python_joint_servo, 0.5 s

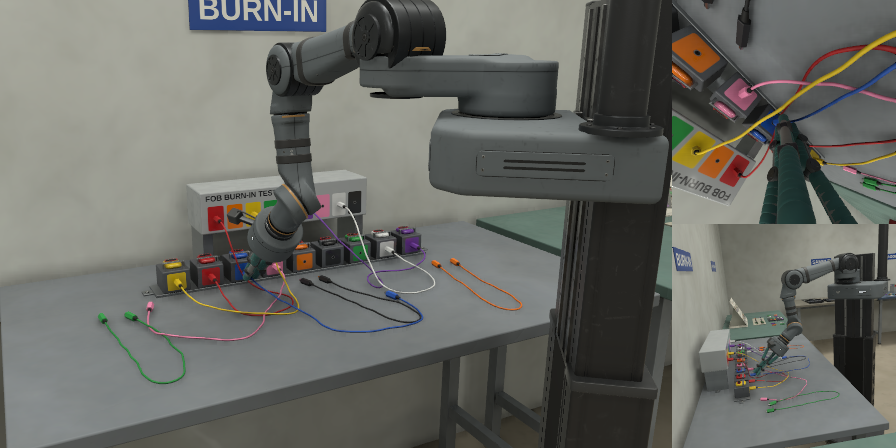R joints -11 57 93 95 17 -63 108, 563 -325 42, 50 -51 -70, -48 51 -71, 8. Torso joints 939. Base. Camera 113 973 526, 19 -95 -26, -98 -20 0
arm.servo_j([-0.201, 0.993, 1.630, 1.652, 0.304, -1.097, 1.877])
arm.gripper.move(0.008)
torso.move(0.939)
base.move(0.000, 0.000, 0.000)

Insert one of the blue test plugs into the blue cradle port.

arm.servo_j([-0.162, 0.955, 1.641, 1.577, 0.292, -1.046, 1.855])
arm.gripper.move(0.000)
